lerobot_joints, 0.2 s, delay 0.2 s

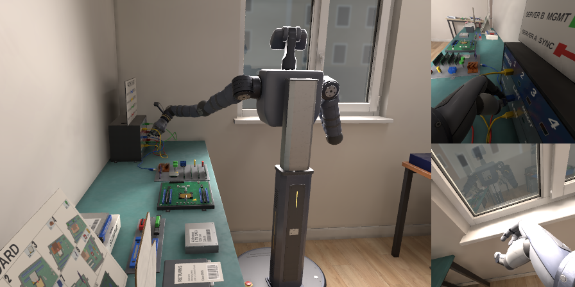R joints 14 23 8 134 41 -84 65, 509 -205 298, 35 74 -57, 90 -43 0, 17, tips 15 25 124, 15 69 125, 6 44 74, -10 40 66, -21 39 60. L joints 59 25 37 24 -73 -94 156, 470 698 117, 1 67 -75, 100 -2 -1, 0, tips 15 -51 122, 15 -61 128, 7 -44 64, -10 -41 57, -22 -41 52. Torso joints 789. Base. Camera -1548 650 577, 95 -17 -25, -18 -98 1
{"right_j1.pos": 14.3, "right_j2.pos": 23.0, "right_j3.pos": 7.7, "right_j4.pos": 133.5, "right_j5.pos": 40.7, "right_j6.pos": -83.5, "right_j7.pos": 65.1, "right_grip.pos": 17, "right_thumb_x.pos": 15.3, "right_thumb_y.pos": 24.9, "right_thumb_z.pos": 124.0, "right_index_x.pos": 15.1, "right_index_y.pos": 69.5, "right_index_z.pos": 125.4, "right_middle_x.pos": 6.5, "right_middle_y.pos": 43.9, "right_middle_z.pos": 73.9, "right_ring_x.pos": -9.8, "right_ring_y.pos": 40.1, "right_ring_z.pos": 66.1, "right_little_x.pos": -21.4, "right_little_y.pos": 38.9, "right_little_z.pos": 59.6, "left_j1.pos": 58.5, "left_j2.pos": 25.2, "left_j3.pos": 37.3, "left_j4.pos": 23.7, "left_j5.pos": -72.8, "left_j6.pos": -94.4, "left_j7.pos": 156.2, "left_grip.pos": 0, "left_thumb_x.pos": 15.3, "left_thumb_y.pos": -51.2, "left_thumb_z.pos": 121.7, "left_index_x.pos": 15.0, "left_index_y.pos": -61.3, "left_index_z.pos": 127.7, "left_middle_x.pos": 6.6, "left_middle_y.pos": -44.1, "left_middle_z.pos": 64.1, "left_ring_x.pos": -9.9, "left_ring_y.pos": -40.9, "left_ring_z.pos": 57.4, "left_little_x.pos": -21.7, "left_little_y.pos": -40.5, "left_little_z.pos": 52.1, "t1.pos": 789.0, "forward.pos": 0.0, "left.pos": 0.0, "turn_left.pos": 0.0}

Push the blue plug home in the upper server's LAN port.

{"right_j1.pos": 14.6, "right_j2.pos": 22.9, "right_j3.pos": 7.1, "right_j4.pos": 133.5, "right_j5.pos": 40.2, "right_j6.pos": -83.7, "right_j7.pos": 65.3, "right_grip.pos": 17, "right_thumb_x.pos": 15.4, "right_thumb_y.pos": 25.0, "right_thumb_z.pos": 124.0, "right_index_x.pos": 15.1, "right_index_y.pos": 69.3, "right_index_z.pos": 125.0, "right_middle_x.pos": 6.4, "right_middle_y.pos": 44.0, "right_middle_z.pos": 74.0, "right_ring_x.pos": -9.9, "right_ring_y.pos": 40.1, "right_ring_z.pos": 65.6, "right_little_x.pos": -20.8, "right_little_y.pos": 38.8, "right_little_z.pos": 59.0, "left_j1.pos": 58.0, "left_j2.pos": 25.4, "left_j3.pos": 37.2, "left_j4.pos": 24.1, "left_j5.pos": -72.8, "left_j6.pos": -93.2, "left_j7.pos": 156.0, "left_grip.pos": 0, "left_thumb_x.pos": 16.3, "left_thumb_y.pos": -53.2, "left_thumb_z.pos": 117.7, "left_index_x.pos": 19.0, "left_index_y.pos": -39.8, "left_index_z.pos": 118.2, "left_middle_x.pos": 6.6, "left_middle_y.pos": -44.0, "left_middle_z.pos": 67.3, "left_ring_x.pos": -9.8, "left_ring_y.pos": -40.9, "left_ring_z.pos": 60.4, "left_little_x.pos": -20.9, "left_little_y.pos": -40.7, "left_little_z.pos": 53.0, "t1.pos": 788.9, "forward.pos": 0.0, "left.pos": 0.0, "turn_left.pos": 0.0}
